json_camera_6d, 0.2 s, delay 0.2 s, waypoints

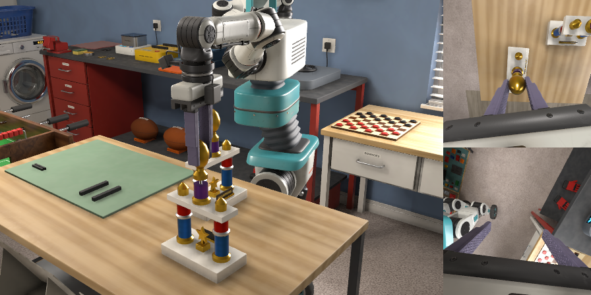R 280 -407 2231, 1 94 35, 40 -33 85, 128. L -46 18 1050, 2 94 35, 48 -32 82, 39. Base. Camera 1506, -1 -94 -35
{"right": {"position": [0.280, -0.407, 2.231], "rotation": [-0.915, -0.131, 0.381, 0.403, -0.329, 0.854], "gripper": 0.128}, "left": {"position": [-0.046, 0.018, 1.050], "rotation": [-0.876, -0.158, 0.455, 0.482, -0.317, 0.817], "gripper": 0.039}, "base": [0.000, 0.000, 0.000]}

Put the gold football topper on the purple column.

{"right": {"position": [0.280, -0.407, 2.231], "rotation": [-0.915, -0.131, 0.381, 0.403, -0.329, 0.854], "gripper": 0.128}, "left": {"position": [-0.046, 0.030, 1.055], "rotation": [-0.874, -0.159, 0.458, 0.485, -0.317, 0.815], "gripper": 0.029}, "base": [0.000, 0.000, 0.000]}
